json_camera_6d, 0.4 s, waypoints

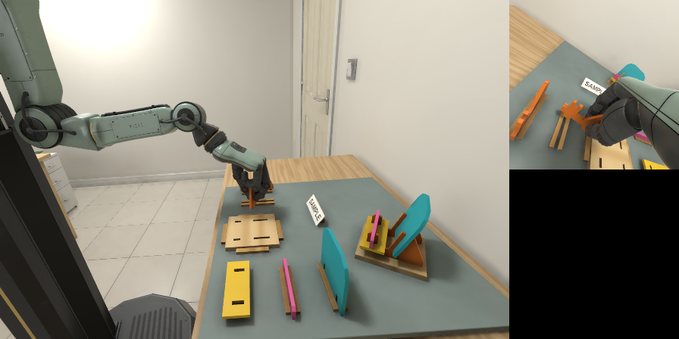R -3 66 657, 15 92 38, 97 -6 -24, 1, tips 20 45 148, 30 65 150, 8 65 150, -13 52 68. Camera 1241, -6 -91 -41
{"arm": {"position": [-0.003, 0.066, 0.657], "rotation": [0.201, -0.399, 0.895, 0.969, -0.055, -0.242], "gripper": 0.001, "thumb": [0.020, 0.045, 0.148], "index": [0.030, 0.065, 0.150], "middle": [0.008, 0.065, 0.150], "ring": [-0.013, 0.052, 0.068]}}

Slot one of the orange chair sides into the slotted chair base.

{"arm": {"position": [-0.001, 0.071, 0.646], "rotation": [-0.116, -0.383, 0.916, 0.977, -0.208, 0.037], "gripper": 0.000, "thumb": [0.022, 0.062, 0.143], "index": [0.028, 0.058, 0.147], "middle": [0.007, 0.057, 0.146], "ring": [-0.013, 0.052, 0.068]}}
